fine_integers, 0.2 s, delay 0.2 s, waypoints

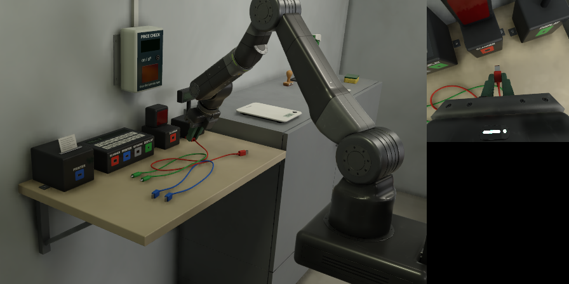R 712 -219 58, 46 -11 -88, -23 -97 0, 16. Camera -220 1129 616, 50 -80 -33, -84 -55 5
71158,-21894,5790,29729,-3530,7531,1581

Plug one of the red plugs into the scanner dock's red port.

72308,-21428,5100,30231,-1465,7643,648
